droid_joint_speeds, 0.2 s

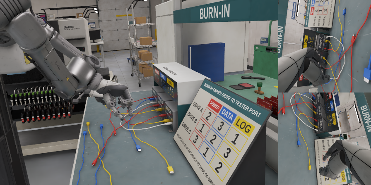R joints 73 86 -125 131 -17 -51 75, 511 -375 207, 35 -45 -82, 80 60 1, 15, tips 15 29 134, 17 72 136, 7 47 80, -11 43 71. L joints 47 21 -100 115 -10 -114 66, 463 38 118, 36 56 -74, -89 44 -10, 14, tips 15 -29 134, 17 -71 136, 7 -48 80, -11 -43 71. Torso joints 907. Base. Camera 459 -1195 523, 12 95 -28, 99 -15 -7

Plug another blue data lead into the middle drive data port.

[-0.01, 0.00, 0.00, 0.00, -0.01, -0.01, 0.01, 0.86, 0.000, 0.000, 0.000, 0.000, 0.000, 0.000, 0.000, 0.000, 0.000, 0.000, 0.000, 0.000, -1.12, -0.49, 1.01, -0.45, -0.90, -0.12, -0.95, 0.86, 0.000, 0.000, 0.000, 0.000, 0.000, 0.000, 0.000, 0.000, 0.000, 0.000, 0.000, 0.000, 0.004, 0.000, 0.000, 0.00]
